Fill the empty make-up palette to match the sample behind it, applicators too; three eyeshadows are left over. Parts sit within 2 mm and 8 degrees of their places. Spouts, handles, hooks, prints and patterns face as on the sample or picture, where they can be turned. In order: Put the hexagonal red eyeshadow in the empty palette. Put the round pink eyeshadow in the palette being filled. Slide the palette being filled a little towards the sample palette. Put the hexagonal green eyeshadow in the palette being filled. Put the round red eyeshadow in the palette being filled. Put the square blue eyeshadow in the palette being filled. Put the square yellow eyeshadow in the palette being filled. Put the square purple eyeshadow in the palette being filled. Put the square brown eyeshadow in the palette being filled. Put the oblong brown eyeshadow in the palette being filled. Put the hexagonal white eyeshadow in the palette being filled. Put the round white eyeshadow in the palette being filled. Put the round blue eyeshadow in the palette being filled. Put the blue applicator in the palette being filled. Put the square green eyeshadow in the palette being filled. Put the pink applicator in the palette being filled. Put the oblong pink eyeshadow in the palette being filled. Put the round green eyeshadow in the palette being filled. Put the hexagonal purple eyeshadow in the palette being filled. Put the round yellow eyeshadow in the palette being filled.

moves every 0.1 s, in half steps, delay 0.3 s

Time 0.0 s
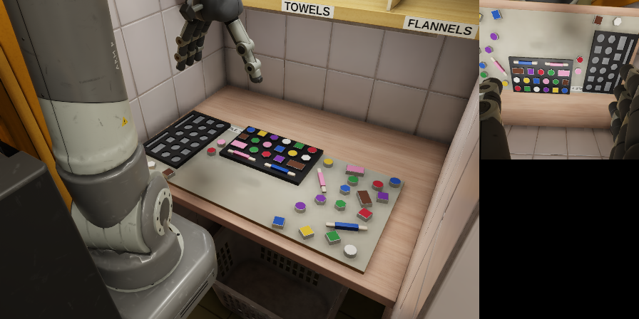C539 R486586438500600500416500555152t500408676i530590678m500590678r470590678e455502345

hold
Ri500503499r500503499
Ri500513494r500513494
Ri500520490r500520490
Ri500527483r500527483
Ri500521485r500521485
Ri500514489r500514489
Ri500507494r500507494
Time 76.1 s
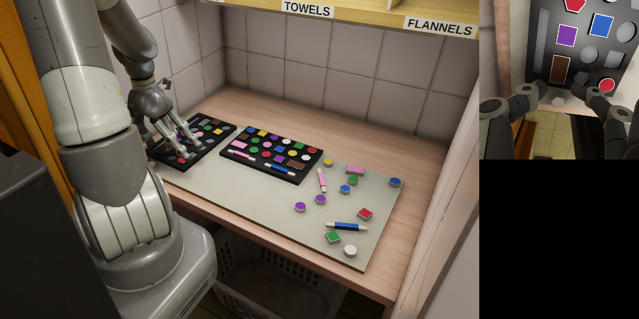C539 R435649450501600500592499462032t500472676i530618663m500526679r470623659e436511379

R490508478499476499500i500504496
R494506486500486500500i500504497
R497504494500494500500i500503497
Ri500503497
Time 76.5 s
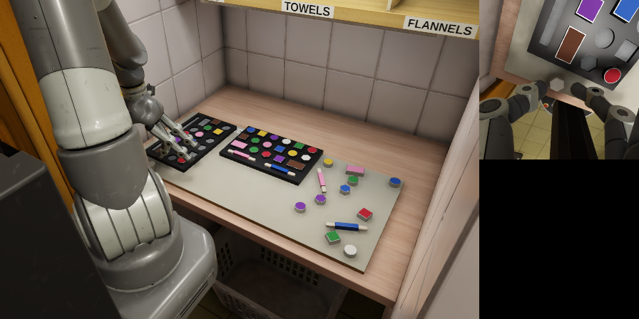C539 R432650443501600500599499484032t500472676i530621661m500526679r470624657e438509375

hold
hold
R501512499
R500524500
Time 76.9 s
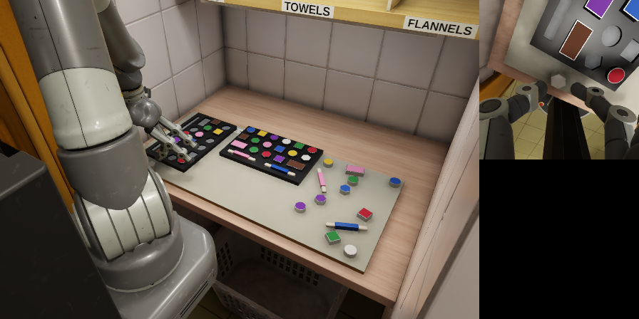C539 R432651442502600500599499487032t500472676i530624658m500526679r470624657e438509375

R500526500
R501522499t500504500m500495499
R500514497m500494499
Rt500504500m500494500
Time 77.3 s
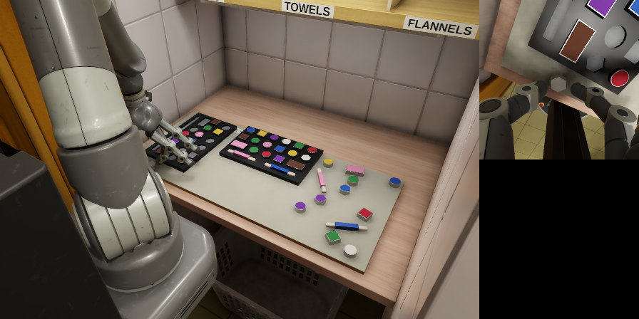C539 R432654442502600500599498486032t500472676i530624657m500526679r470624657e437510377

Rt500504500m500495500
Rt500504500m500495500
Rt500501500m500497499r500499501
Rt500502499i500495504m500497498r500495504
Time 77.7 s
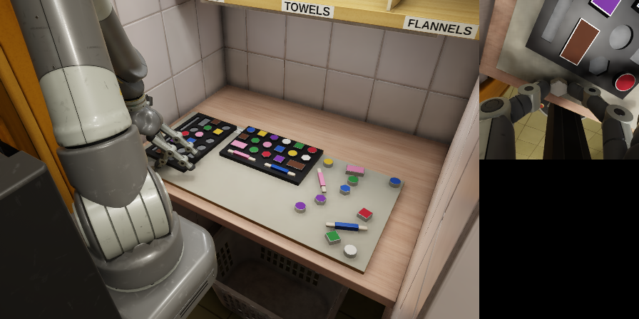C539 R432656442501600500599499486022t500476676i530624657m500521678r470624657e436511379

R500490500i500493506r500494505
R500480500i500493506m500497499r500494505
R503474500500494500500i500494505r500495504
R506474503500488500500i500495503r500495504
R509478505500478500500
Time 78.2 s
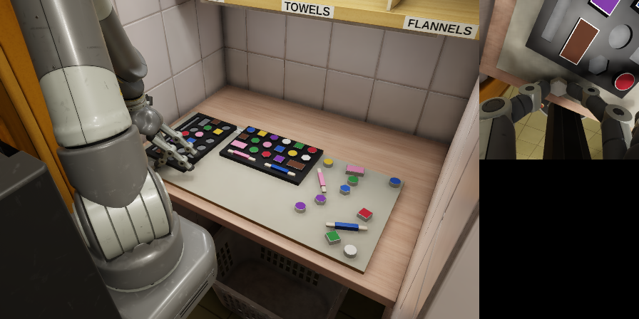C539 R432656442501600500599499486021t500476676i530620660m500520678r470621660e436511378

R510484507499468501500
R515488508499464501500
R519492509500464500500
R519498509500464500500i500500501r500499501
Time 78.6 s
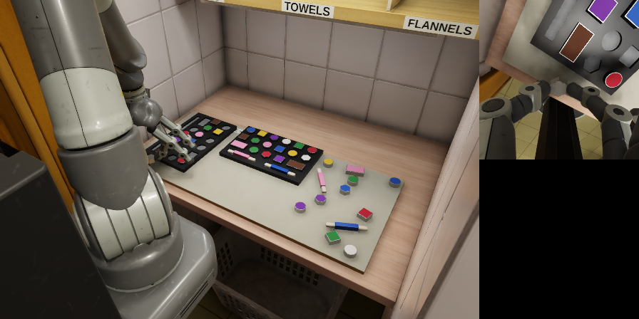C539 R433650443501600500600499500021t500476676i530613666m500520678r470615665e439509375

R517500511500464500500
R519500509500464500500
R517500508500464500500
R519500509500464500500
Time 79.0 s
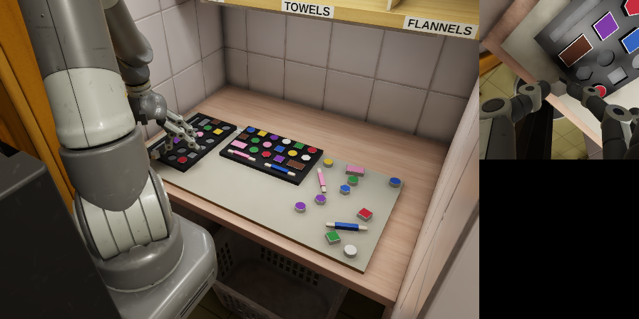C539 R437649445501600500596499528021t500476676i530614665m500520678r470614666e442509376

R519502509499464501500i500501499
R519504509499466501500
R517506511500464500500
R515508508500464500500i500499500
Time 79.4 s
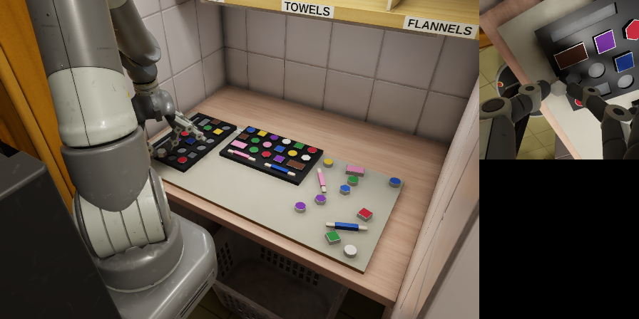C539 R441649447501600500584499554021t500476676i530613666m500520678r470613666e444509378

R513508506500466500500
R510506504501474501500
R506506503501484501500
R503510500
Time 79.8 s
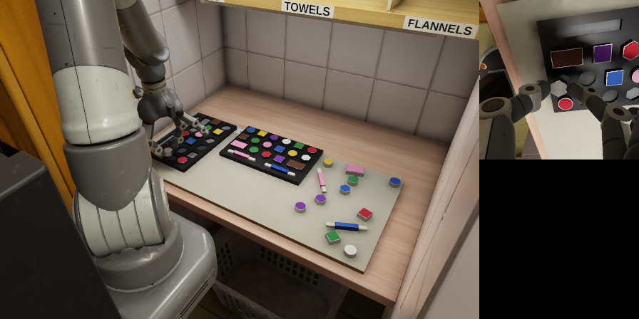C539 R444650449500600500566500575021t500476676i530613666m500520678r470613666e446510381

R500512500
R500508500
hold
hold
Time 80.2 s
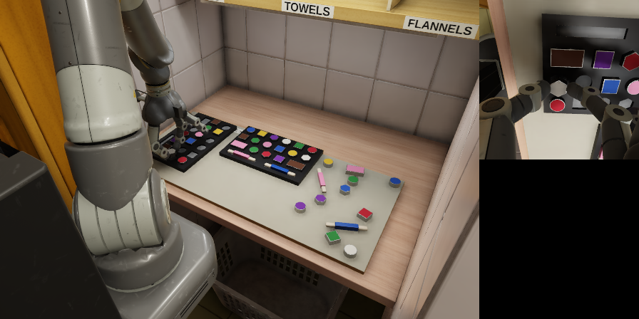C539 R445652449500600500558500582021t500476676i530613666m500520678r470613666e447511382

R499502499500498500500
R499504499
R501504499
Rt500501499m500498499
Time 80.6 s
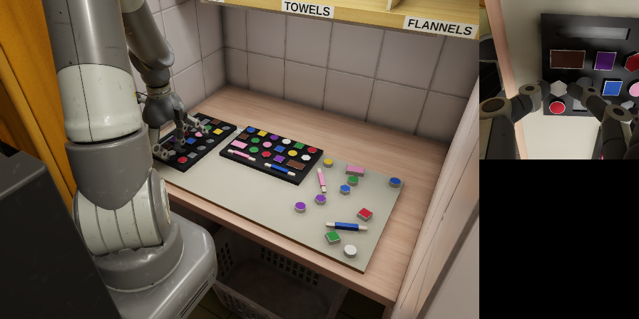C539 R445653449500600500557500582021t500476676i530613666m500520678r470613666e447511382

Rt500501500m500499500
Rt500499500m500501500
R500498500t500498500m500502500
R500494500
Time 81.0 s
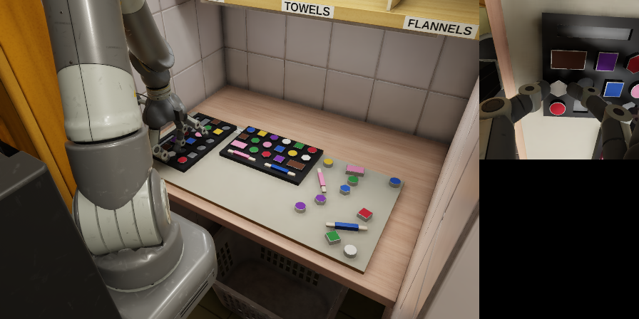C539 R445654449500600500557500582022t500476676i530613666m500521678r470613666e447511383

R500488500
R501482499t500497500i500505497m500505500r500505497
R508478494i500508494r500508494
R518478486i500509493r500509493
R533482473499498499500i500507495r500506495
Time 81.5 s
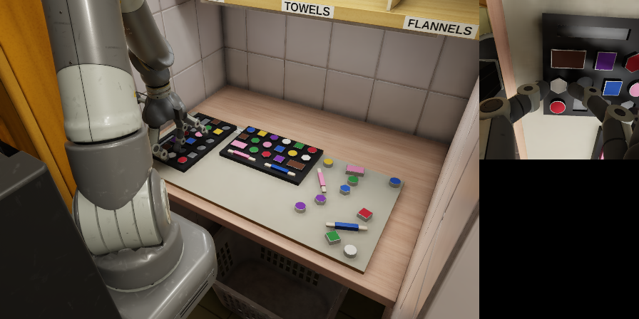C539 R445652449500600500557500582026t500474676i530613666m500523678r470613666e447510381

R549486461t500499500r500504497
R566490449500498500500i500502498
R577492440i500501499
R579496437500498500500r500502498
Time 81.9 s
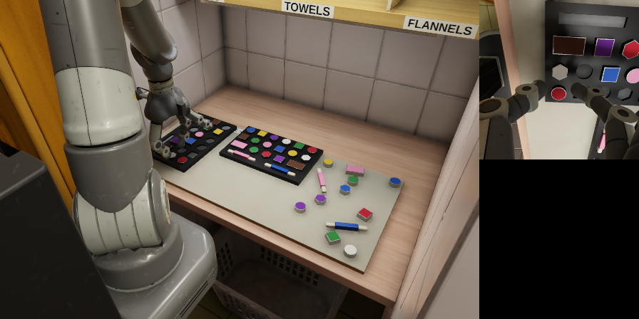C539 R451647445500600500556500583032t500471676i530623658m500527678r470623659e450508374

R579500437
R579500437499498499500
R578500436499496499500
R579500437r500503497
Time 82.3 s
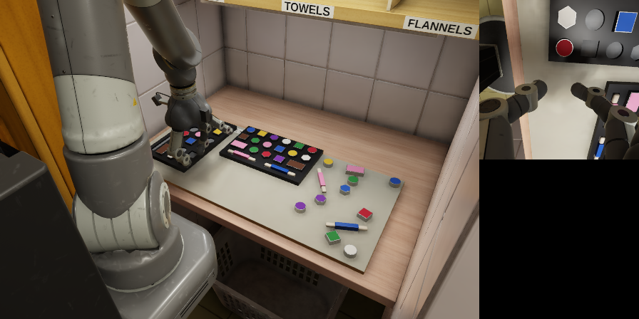C539 R468646432500600501555499584033t500471676i530625657m500527678r470623659e455505364

R579500437
R579502437499498499500
R579500437
R579500437499498499500
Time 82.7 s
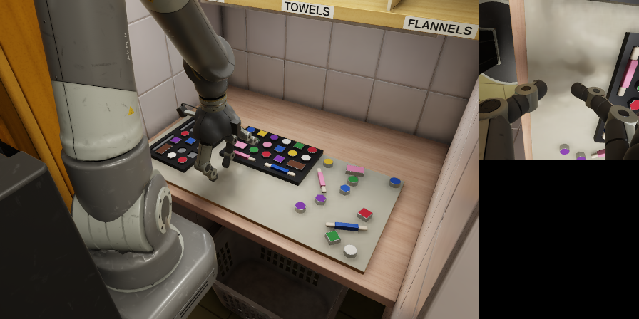C539 R486646418499600501553499585033t500471676i530625657m500527678r470623659e458503356

R579500437
R579500437500498497500
R581500438
R581500438499498499500
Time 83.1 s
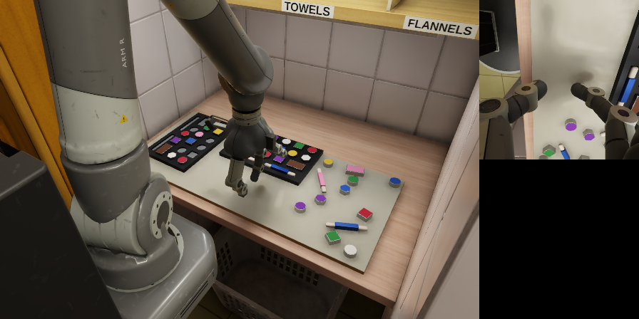C539 R504646403499600501552499586033t500471676i530625657m500527678r470622659e461503353

R579502437499498499500
R579502437499498499500
R579502437499498499500e531510531
R578508438499498499500
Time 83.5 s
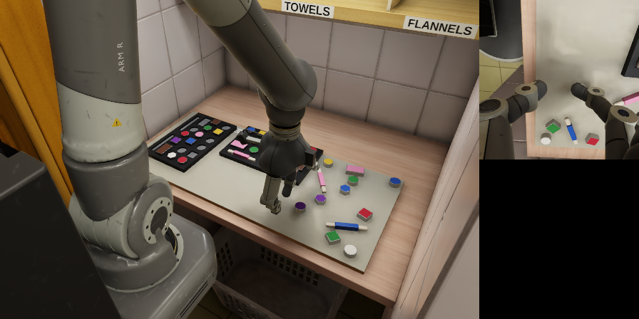C539 R522646389500600501550499586033t500471676i530625657m500527678r470622659e466504355

R577512440500498497500
R570512444500498497500
R555512455499498499500
R537512471499498499500
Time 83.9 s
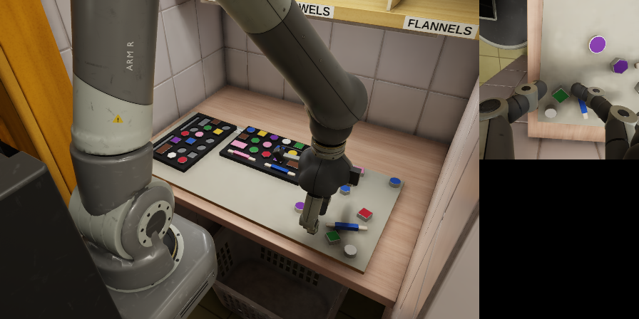C539 R539647376500600501549499587033t500471676i530625657m500527678r470622659e475507362

R523510483
R511506491
hold
hold
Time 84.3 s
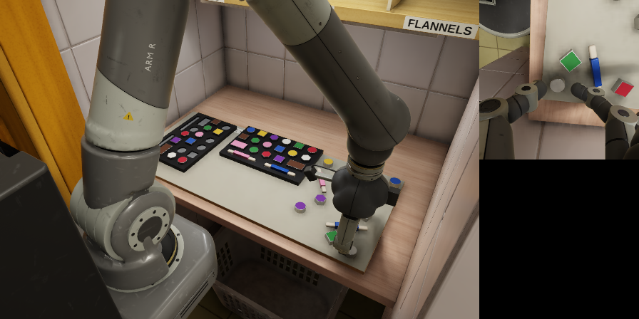C539 R551650367500600501548499588033t500471676i530625657m500527678r470622659e483510365

hold
R500512500
R500524500
R500526500
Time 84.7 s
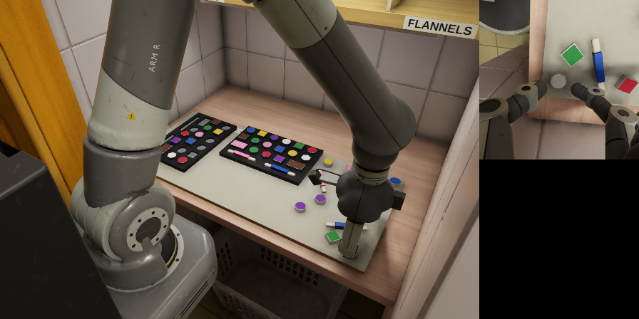C539 R551651366501600501548499588033t500471676i530625657m500527678r470622659e483510365

R500522500t500504500m500496500r500502498
R500512500t500505500m500495500
R500506500m500495500
Rt500505500m500495500
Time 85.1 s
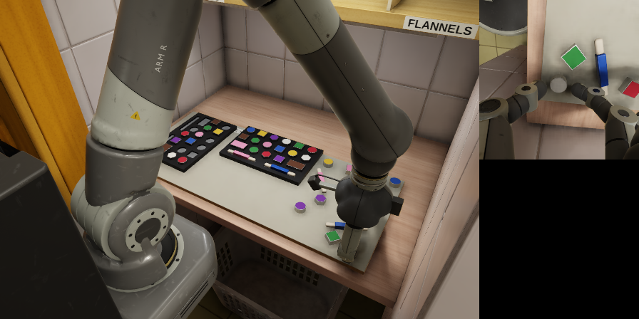C539 R552655366501600501548499588033t500471676i530625657m500527678r470622659e487512367

Rt500505500m500499500
Rt500501500i500499501m500497499
R500500500t500502499i500495504m500496498r500500499
R500488500t500503499i500493506m500494498r500499501
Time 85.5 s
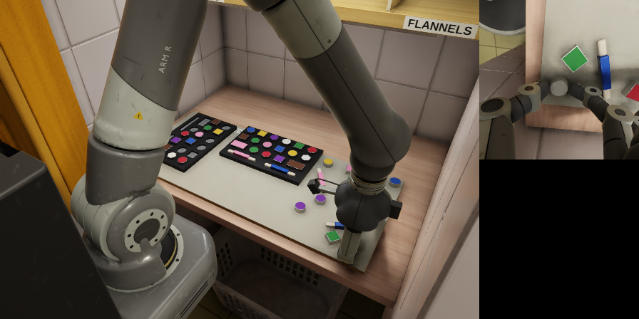C539 R552656366501600501548499588024t500475676i530625657m500522678r470621660e487512368

R499474501i500492506m500495499r500499501
R493466507i500494505m500496499
R484466518
R469472534500498500500i500497502r500499501
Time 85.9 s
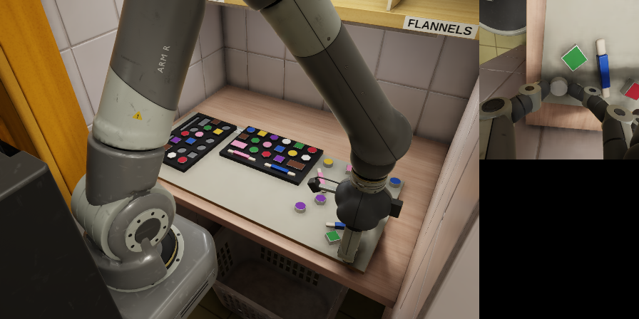C539 R551654366501600501548499588023t500475676i530618662m500521678r470619662e485511366

R456478549
R444486565499498501500
R435492574499496501500
R431496578
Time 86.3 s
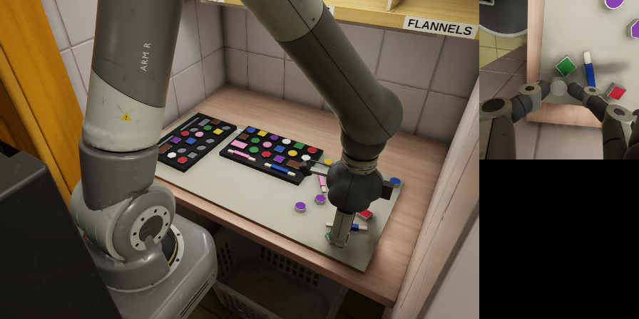C539 R545647373501600501547498588023t500475676i530613666m500522678r470619662e476507362

R429498578501498501500
R429500578501498501500
R430500577
R430500577501498501500
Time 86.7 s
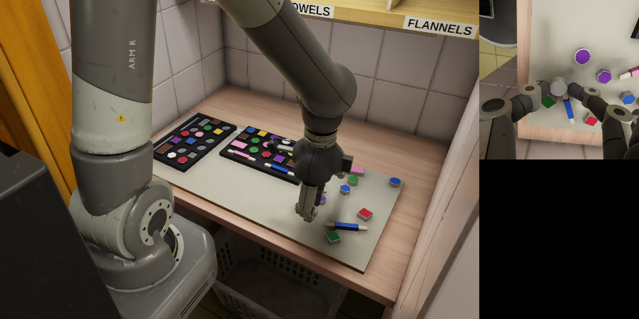C539 R530646390501600501545499589023t500475676i530613666m500522678r470618663e468505360

R431500578
R431500578501498501500
R429500578499496501500
R430498577
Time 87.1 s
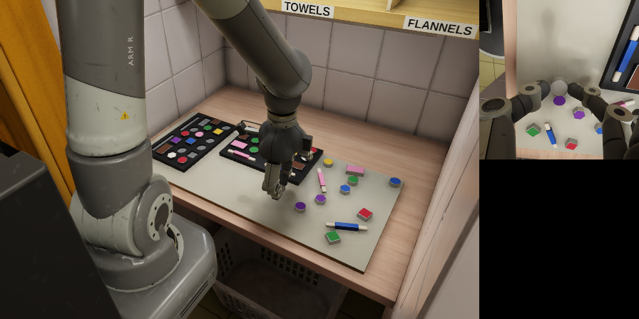C539 R514646408501600501544499590023t500475676i530613666m500522678r470618663e464505362

R431500578501498501500
R431500578e477508534
R430500577501498501500
R429500578
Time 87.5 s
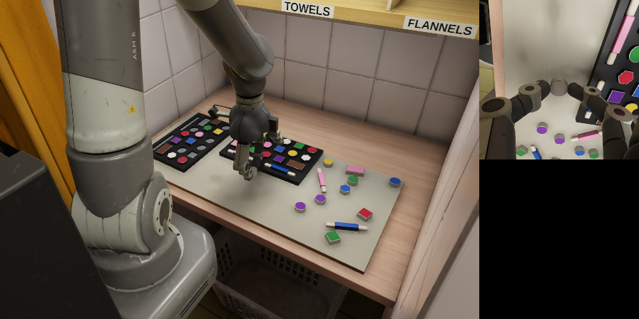C539 R498646425501600500542500591023t500475676i530613666m500522678r470618663e460506368

R431504578501498501500
R431508578501496501500
R431512575
R441514565501498501500
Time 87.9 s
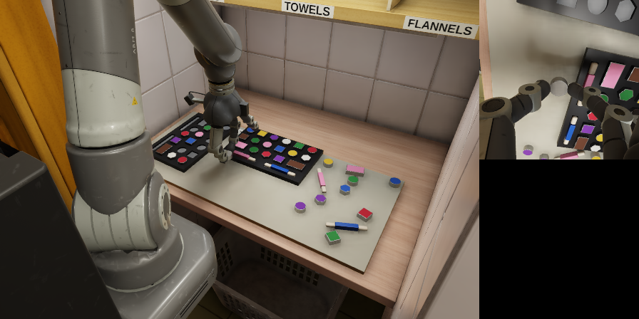C539 R482647443500600500541500591023t500475676i530613666m500522678r470618663e455509377

R451514553501498501500
R466514537
R480512522
R492512509
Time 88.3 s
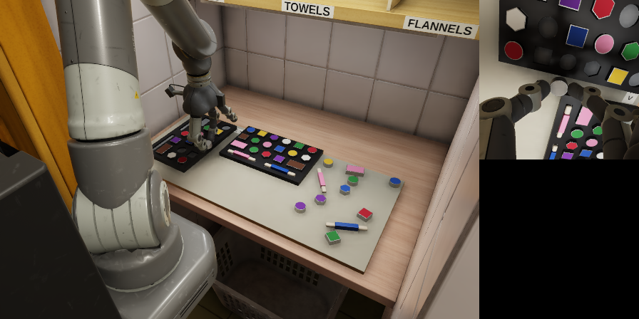C539 R468650457500600500539500592023t500475676i530613666m500522678r470618663e450513387

R499512504
R501508501
hold
R501500499
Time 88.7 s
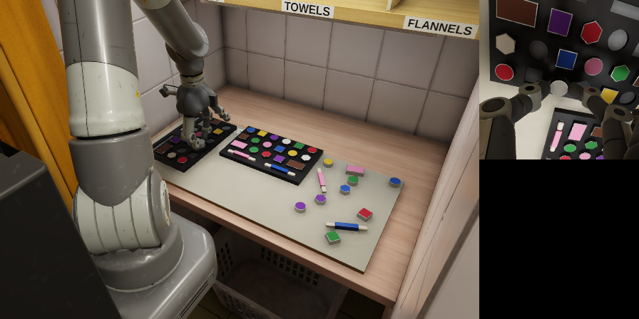C539 R465653460500600500539500592023t500475676i530613666m500522678r470618663e449515391

hold
hold
R499502499
R500504497
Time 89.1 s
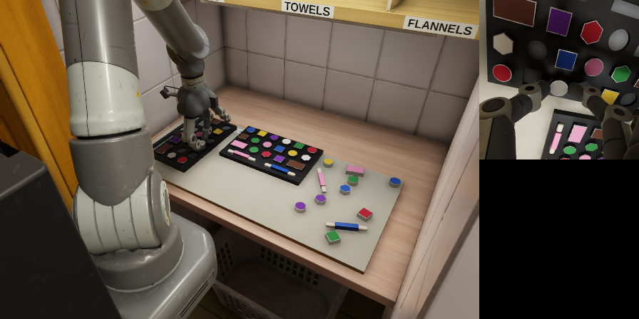C539 R466653460500600500539500592023t500475676i530613666m500522678r470618663e449515391

hold
R500502500m500497499
Rt500501500m500499500
R500500500t500499500m500501500
R500498500t500497500m500502500
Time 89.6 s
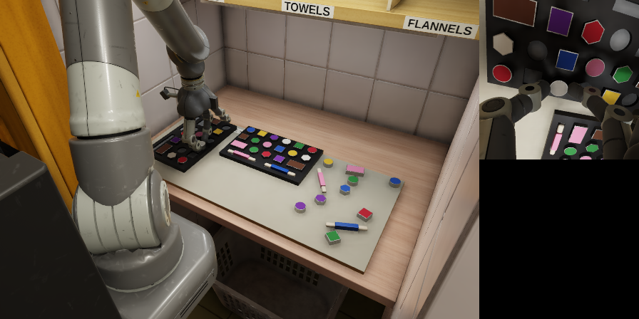C539 R465653460500600500539500592023t500476676i530613666m500522678r470618663e449515391

R500496500
R500488500
R501480499t500497500i500505497m500503500r500503498
R511478497500498500500i500508494m500503500r500504496
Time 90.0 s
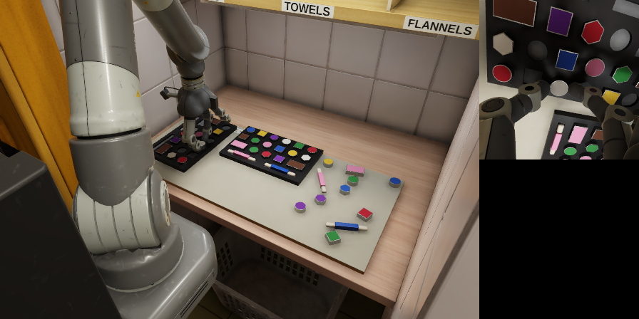C539 R465653460500600500539500592026t500474676i530613666m500523678r470618663e449515391

R524478492499494499500i500508494r500505495
R545482484499492499500i500506495
R565486476500488500500r500503497
R586490471500486500500
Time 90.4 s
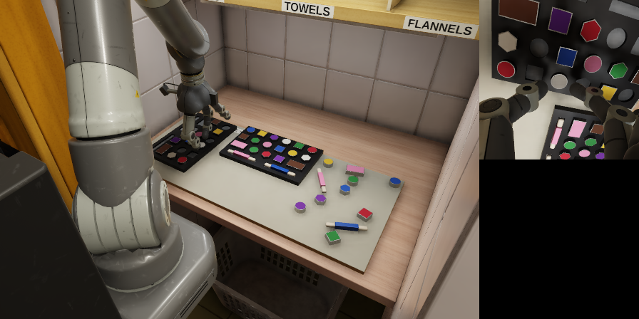C539 R467649460500600500538500593032t500471676i530619662m500526678r470619662e450514388

R599494466500488497500i500501499r500503497
R602498463500488497500
R603500464500488497500
R605500465500488497500e531504501
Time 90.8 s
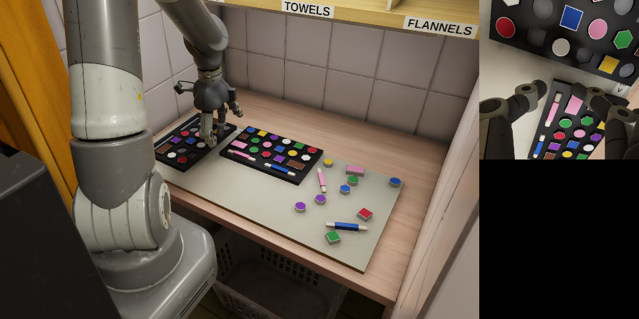C539 R483646454501600500529500596033t500471676i530624658m500527678r470617664e457512384

R603500464499486499500i500502498r500506495e531504504
R600500464499486499500
R603500464500488497500
R603500464501488499500r500505496
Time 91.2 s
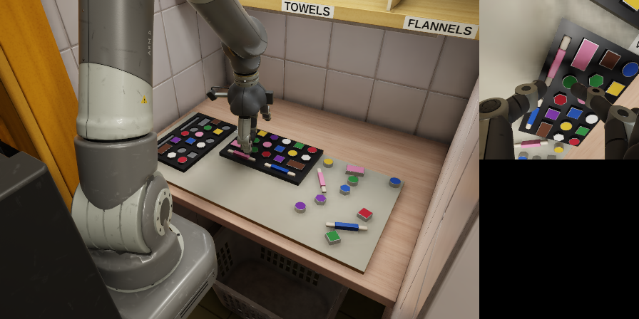C539 R506646446502600500519499598033t500471676i530623658m500527678r470615665e465512384

R602500463501486499500r500505496
R603500464500486497500r500505496
R603500464500488497500r500504496
R603500464500488497500
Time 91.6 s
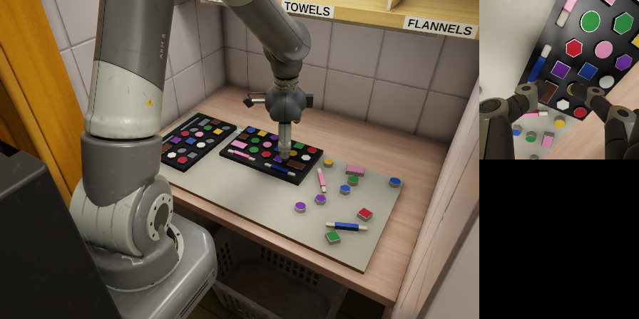C539 R530646438502600501509499600033t500471676i530623659m500527678r470620662e475514384

R603500464500488497500
R603502464501488499500
R603504464501488499500
R603506464501488496500e555530502
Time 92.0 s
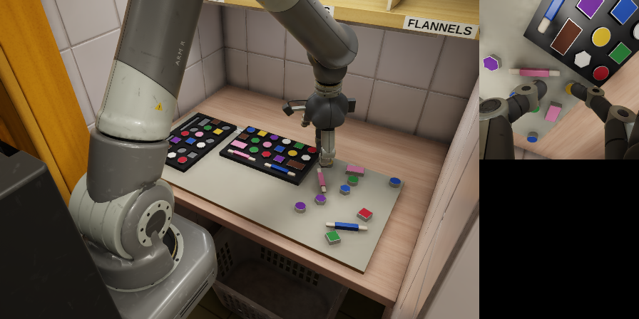C539 R553646431503600501499499600033t500471676i530623659m500527678r470624658e487519385

R599510466501486496500e554534500
R588512469501486499500e555534496
R572514474501488499500
R549512482501492496500
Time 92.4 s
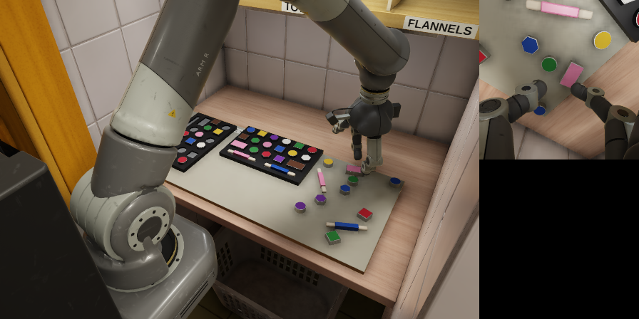C539 R576647423504600502489498599033t500471676i530623659m500527678r470624657e500526385

R528510490500494497500
R513504495
hold
R500498500
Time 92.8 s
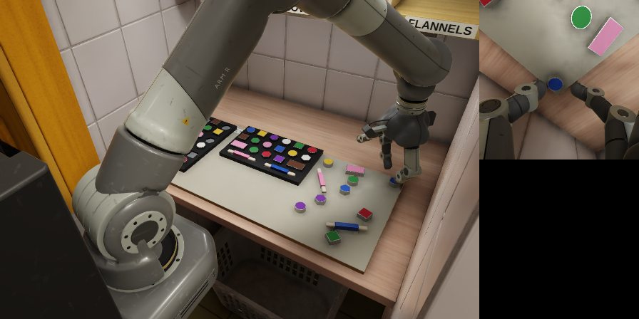C539 R590650418505600503481498598033t500471676i530623659m500527678r470624657e509531384

hold
hold
hold
R500512500
